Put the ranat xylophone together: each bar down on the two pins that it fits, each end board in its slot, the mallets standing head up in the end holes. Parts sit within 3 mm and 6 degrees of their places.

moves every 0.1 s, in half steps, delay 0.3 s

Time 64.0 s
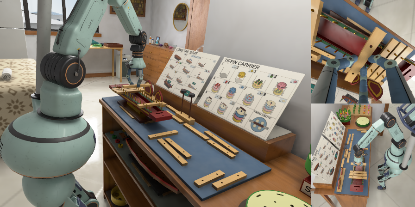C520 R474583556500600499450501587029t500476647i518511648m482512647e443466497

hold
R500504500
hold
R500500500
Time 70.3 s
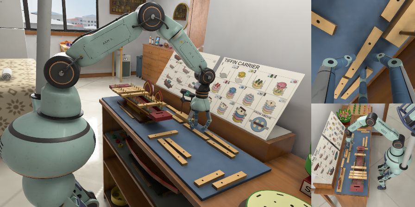C520 R555612493500600500587500550042t500471647i525515647m475514647e490494477

R500520500
hold
hold
R500500500
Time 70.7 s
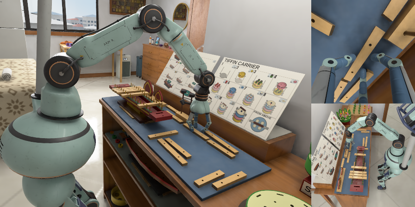C520 R555616493500600500587500550042t500471647i525515647m475514647e492497477

hold
Rt500506500i494497500m505497500
hold
hold
Rt500504499i497498499m503499499
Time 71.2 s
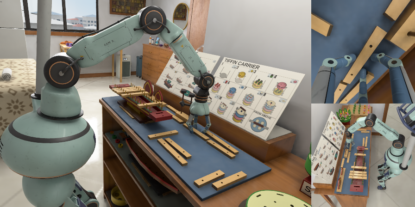C520 R555617493500600500586500550042t500471647i525515647m475514647e492497477

Rt500506499i497496499m504498499
Rt500508498i497495498m505497498
Rt500509497i496494497m505495497
Rt500509496i496493497m504494497
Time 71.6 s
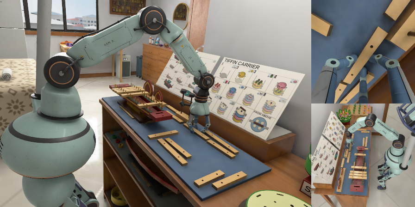C520 R555617493500600500587500550032t500476647i520513647m480513647e492497477

Rt500509495i497492497m502493497
Ri498492498m500493499
hold
hold
R499470502
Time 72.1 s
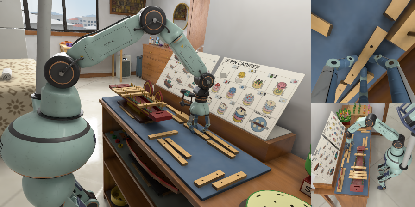C520 R555617493500600500587500550029t500476647i519512646m482512646e492497477

R498438503
R495414504499502502500
R490404508499506502500
R484402513500510500500
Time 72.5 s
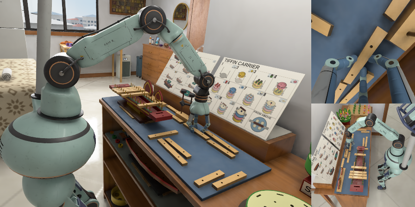C520 R555613493501600500587499550029t500476646i519511646m481511646e489493477

R475404519500514500500
R461414532500520500500
R446430543499528502500
R434456554499536502500
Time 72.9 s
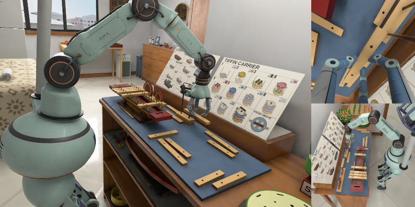C520 R552592496501600500589499545029t500476646i519511646m481511646e479481476

R426480563502540501500
R422494565502542501500
R422498565501542503500
R421500567501544503500
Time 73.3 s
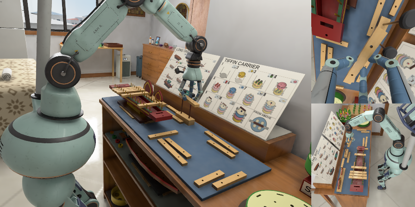C520 R539579506501600500597499523029t500476646i519511646m481511646e468472479

R422502565500544500500
R420502564500544500500
R419500566502544501500
R419502566502542501500
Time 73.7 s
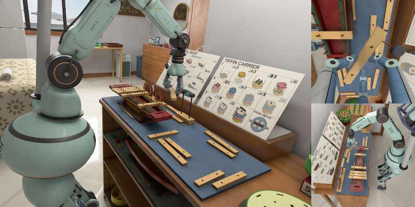C520 R524578519500600500600500494029t500476646i519511646m481511646e461468482

R419502566502544501500
R419500566502544501500
R422502565502544501500
R418504568502544501500
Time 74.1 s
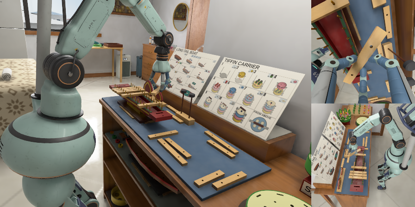C520 R503579535501600499591499458029t500476646i519511646m481511646e451465487

R419506566502544501500
R422510565502544501500
R427514562502540501500
R445520545502530501500
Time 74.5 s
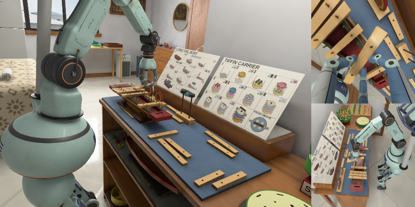C520 R486580549501600499572499431029t500476646i519511646m481511646e446465492

R468524526501518503500
R486516510502508501500
R496508502
R500504500
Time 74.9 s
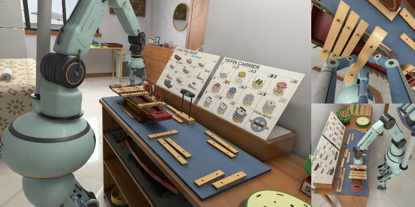C520 R472583560501600499552499415029t500476646i519511646m481511646e443468499

R500506500
hold
hold
hold
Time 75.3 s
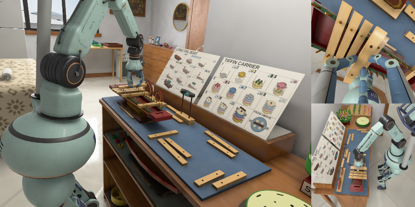C520 R471585561500600500550500414029t500476646i519511646m481511646e443468500

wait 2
R504504498501500503500
R508510496499500504500
R505512496
R501512498
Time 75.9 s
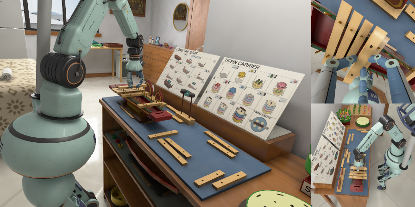C520 R471586561500600500550500414029t500476646i519511646m481511646e443468500

R500514500
R500516500
R500518500
R500518500
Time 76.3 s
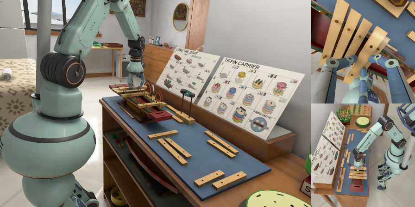C520 R472588560498600500550501414029t500476646i519511646m481511646e445470501

hold
hold
hold
Rt500501500i501500500m499500500
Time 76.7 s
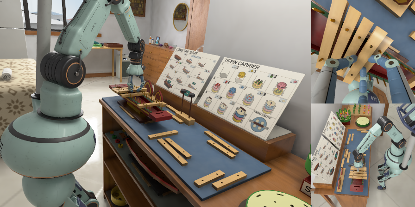C520 R472592561498600500550501414029t500476646i519511646m481511646e446471502

R501500498t500501500i499500500m500501500
Rt500498500i502501500m498501500
Rt500497499i504502500m496502500
Rt500494499i508504500m492504500
Rt500493499
Rt500497500
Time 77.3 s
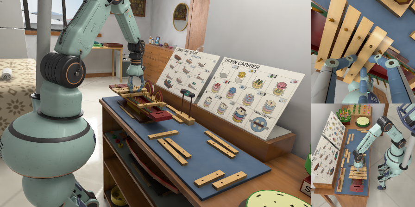C520 R472592560498600500550501414032t500473647i519512646m480512646e446471502

hold
hold
hold
R501500498
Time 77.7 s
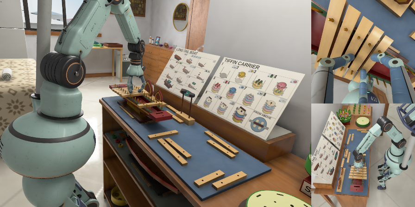C520 R472592560498600500550501414047t500468646i527516646m473516646e446471502

hold
R505490496500498500500
R511476491500494500500
R530472474500484500500
R554478452500470500500
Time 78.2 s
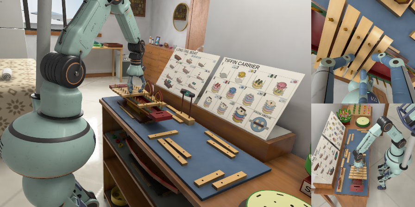C520 R472591560498600500551501414047t500468646i527516646m473516646e446470502

R570486439500460500500
R578492435500456500500
R579500433501454498500
R578502432501454498500
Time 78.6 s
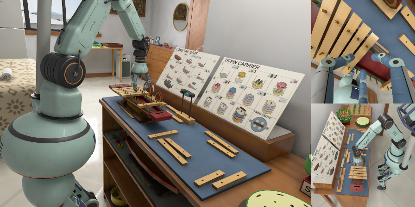C520 R483586551498600500567501426047t500468646i527516646m473516646e448468495

R578504432498454499500
R579506433498454499500
R579506433499454497500
R577508434499454497500
